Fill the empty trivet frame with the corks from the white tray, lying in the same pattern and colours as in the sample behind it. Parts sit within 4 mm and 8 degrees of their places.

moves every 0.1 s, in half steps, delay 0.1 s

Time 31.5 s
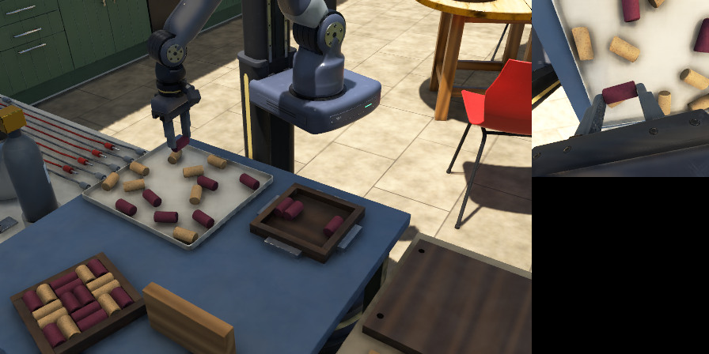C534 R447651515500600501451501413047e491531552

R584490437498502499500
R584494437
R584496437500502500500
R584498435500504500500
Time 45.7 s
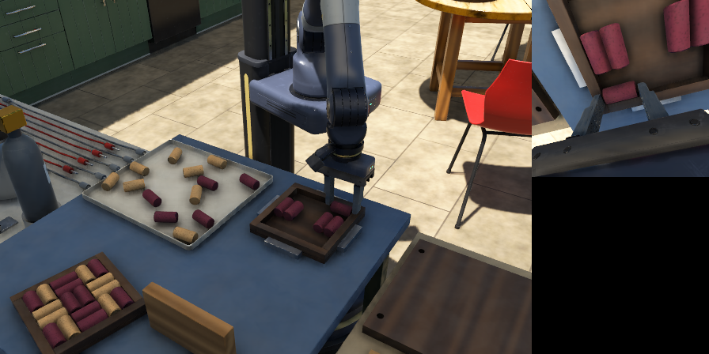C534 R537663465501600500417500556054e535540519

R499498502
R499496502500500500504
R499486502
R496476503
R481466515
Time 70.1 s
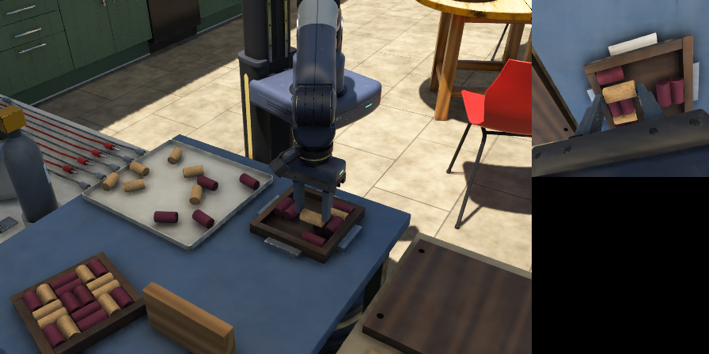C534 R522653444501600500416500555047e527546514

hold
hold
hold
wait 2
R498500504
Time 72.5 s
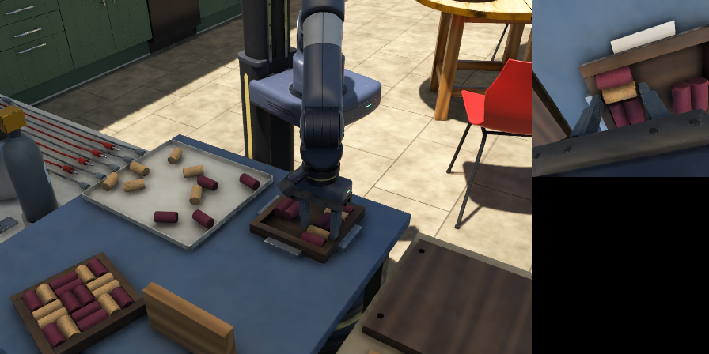C534 R524663444500600500417500556054e528551510

R501492503500500500504
R501480503
R489468504500502500500
R470460510500504500500
R445462515498506499500
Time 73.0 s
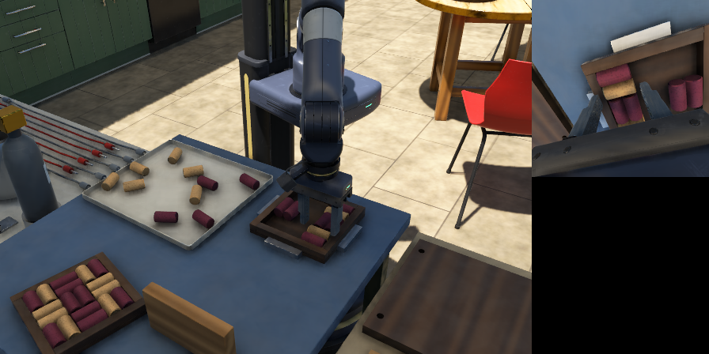C534 R523659445500600501417500557058e527549511

R424470522500506500500
R411480525500506500500
R404486525500506500500
R404490525500508500500
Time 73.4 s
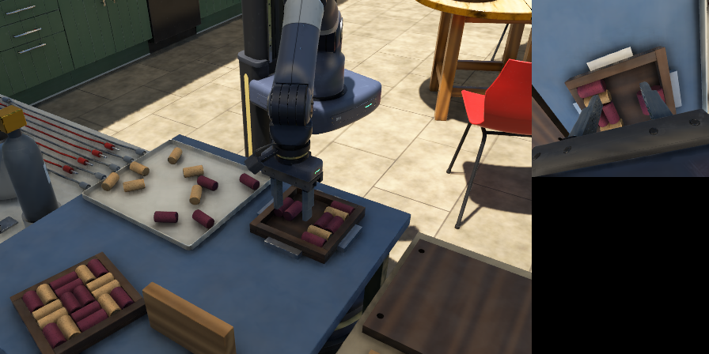C534 R508653448501600500420501560058e520545516

R406496526500508500500
R406500526500506500500
R404504525502506501500
R407510525501508503500
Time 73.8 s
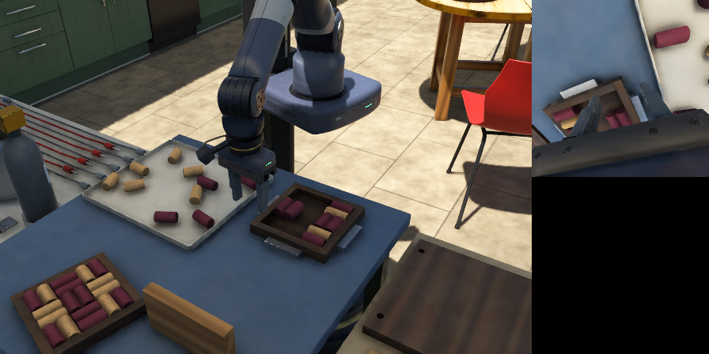C534 R486652454502600500423501564058e509545519

R409514525499508502500
R422518521500506500500
R447524516500506500500
R473518509
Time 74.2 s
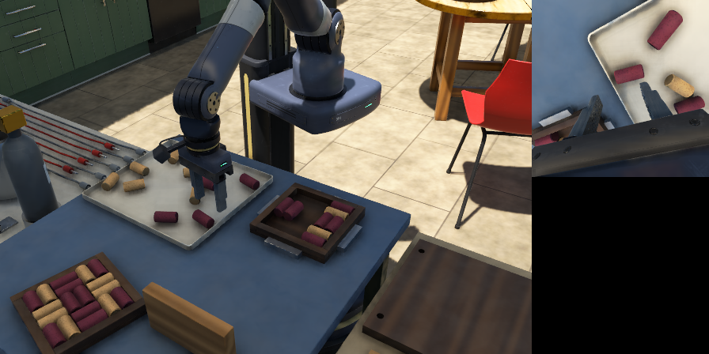C534 R467655459502600500427501568058e499549520

R491508504
hold
hold
hold
hold
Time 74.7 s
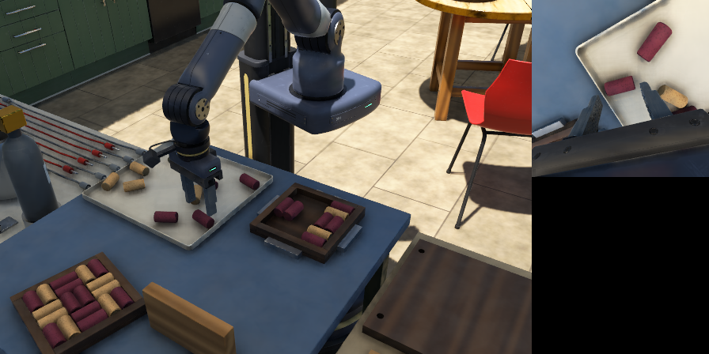C534 R463658460501600500428501570058e497550520

hold
R502498501
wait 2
R502516501
R502532501
R502532501
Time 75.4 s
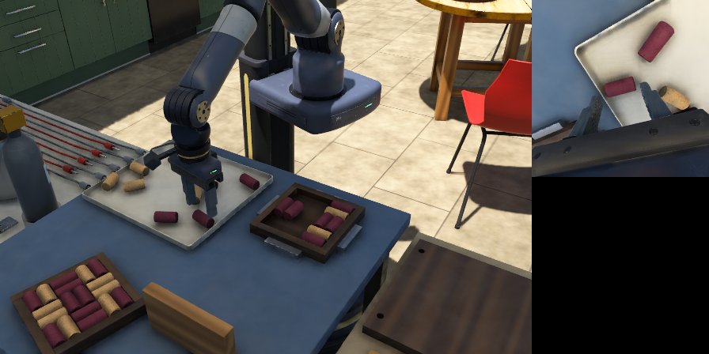C534 R464660460501600500428501570058e497551520

R502520501
hold
hold
R502498501500500500485
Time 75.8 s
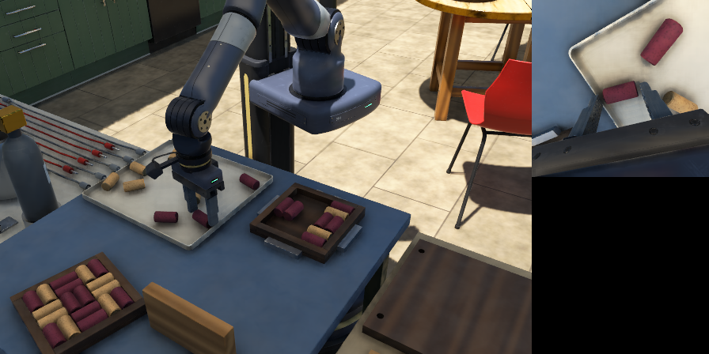C534 R464664460501600500428501570058e496554518

hold
hold
hold
hold
R501500503499500502495
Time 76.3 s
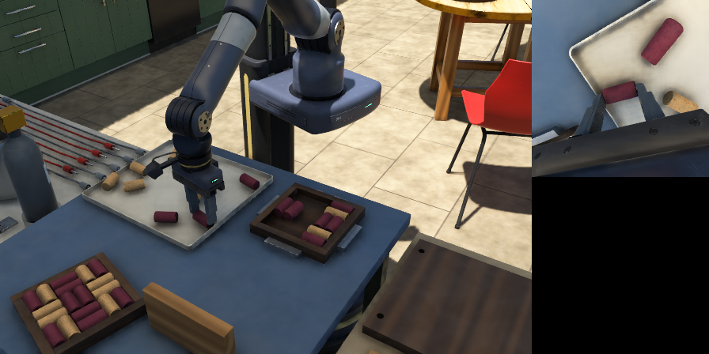C534 R464664460501600500428501570047e496554518

hold
R501498503500500500500
hold
R500496500
R500482500
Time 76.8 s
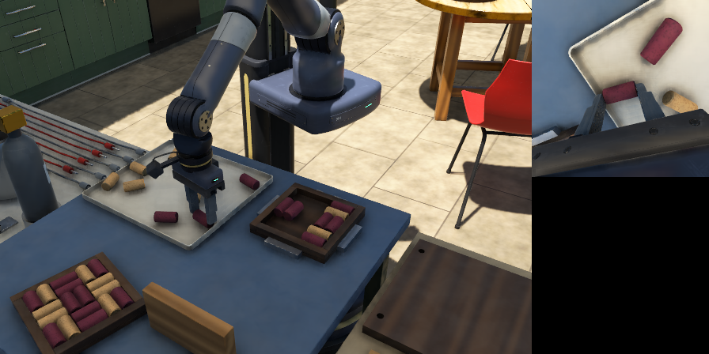C534 R464664460501600500428500570047e496553518

R502464501
R513448500500496500500
R529442497500492500500
R556448490500492500500
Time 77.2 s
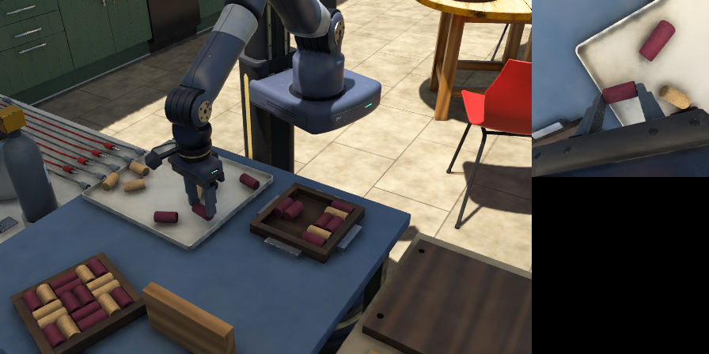C534 R465658459501600500427501569047e498550520

R581460487500490500500
R593478484500490500500
R597494482501490498500
R597510482501488498500
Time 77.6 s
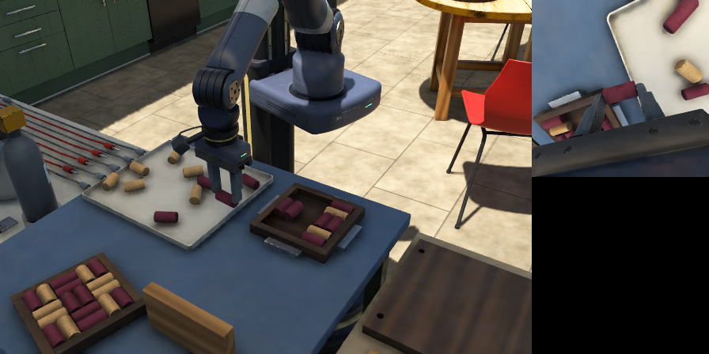C534 R480649457500600500423500563047e507543522

R589520484500490500500
R565526491500492500500
R538528495498492499500
R516518499
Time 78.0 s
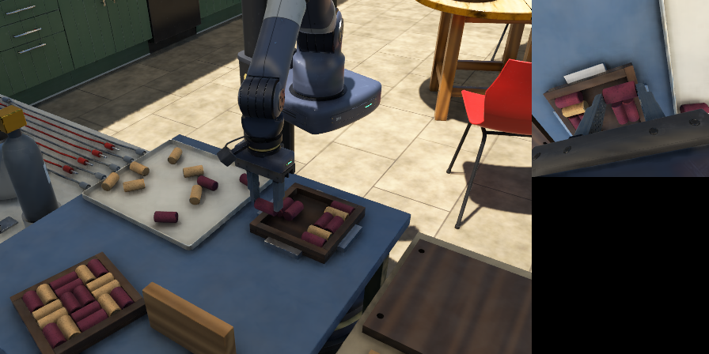C534 R499653453500600501418500557047e516544518

hold
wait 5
R499498502
hold
hold
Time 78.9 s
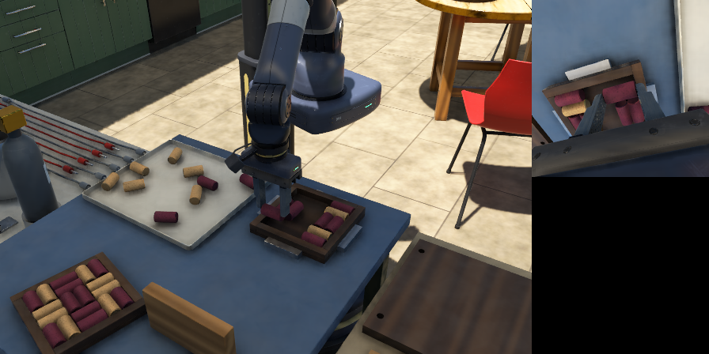C534 R501655453501600500417501556047e516544517

hold
R500512500
R502524501
R502530501
R500528500
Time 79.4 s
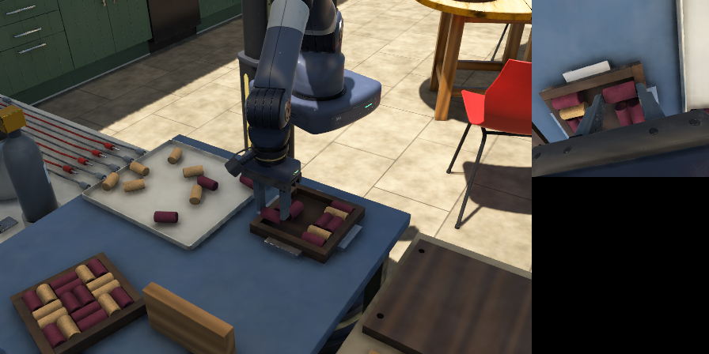C534 R501658453501600500417501556047e516546516

R499522502
R498512504
hold
R499500502
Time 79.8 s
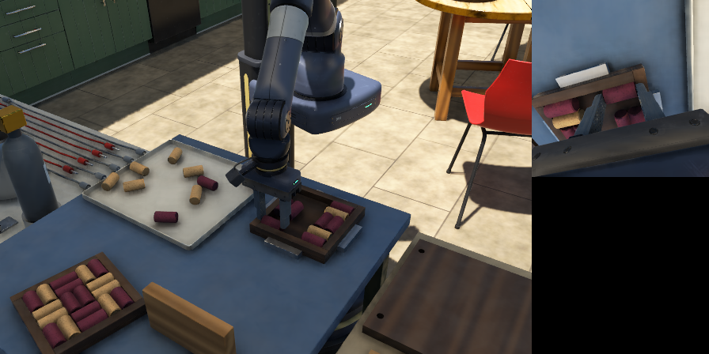C534 R500663453501600500417501555047e515548514

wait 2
R499498502500500500510
R499498502500500500507
hold
R502500501
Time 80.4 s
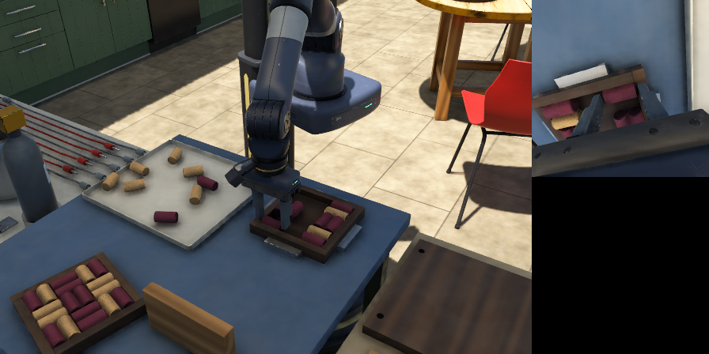C534 R500663453501600500417501556054e515548514

R502494501500500500504
R502482501
R489470508
R471462521
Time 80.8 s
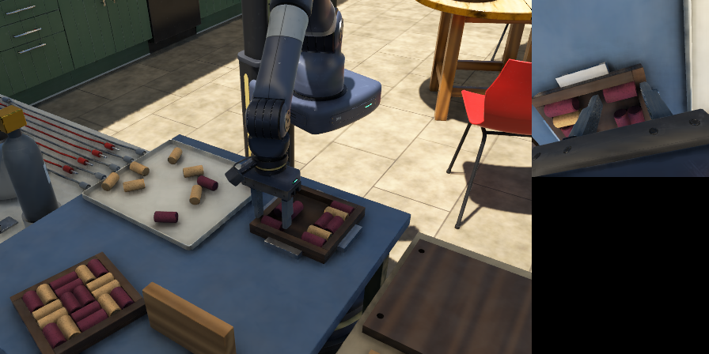C534 R500662453501600500417501556058e515547515

R449464539
R431472552500502500500
R422482557
R418486559
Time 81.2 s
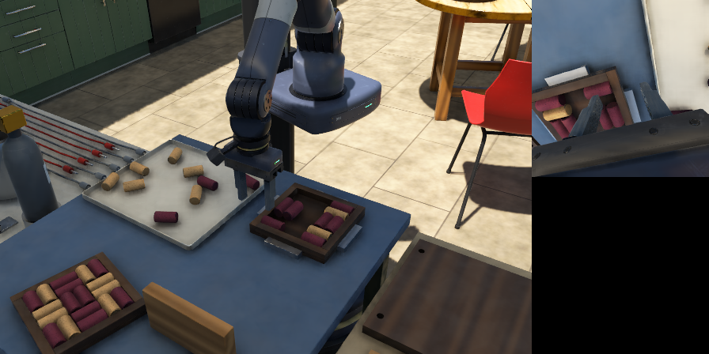C534 R490654460501600500417501556058e511542522

R416488560502502501500
R416492560
R418494559
R416496560
